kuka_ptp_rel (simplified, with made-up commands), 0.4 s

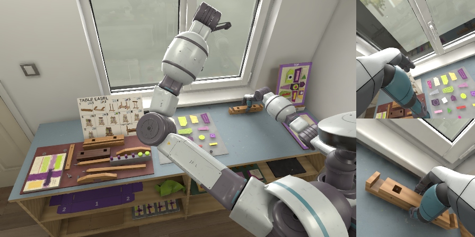R joints 73 30 -28 51 31 -57 17, 966 -465 46, 1 1 -100, 97 -24 0, 34, tips 21 37 152, 30 91 154, 6 92 154. L joints 117 30 -48 89 59 -110 43, 787 139 652, 0 0 -100, -100 0 0, 119, tips 21 14 152, 30 -130 154, 6 -130 154. Torso joints 477. Base. Camera -36 579 1112, 68 -31 -67, -39 -92 2

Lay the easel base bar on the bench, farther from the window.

R: PTP_REL {A1 -7.03, A2 5.08, A3 0.17, A4 20.05, A5 -1.08, A6 -9.66, A7 9.34}
R: GRIP(19.3)
L: PTP_REL {A1 -0.05, A2 -0.03, A3 -0.05, A4 -0.12, A5 -0.04, A6 0.09, A7 -0.06}
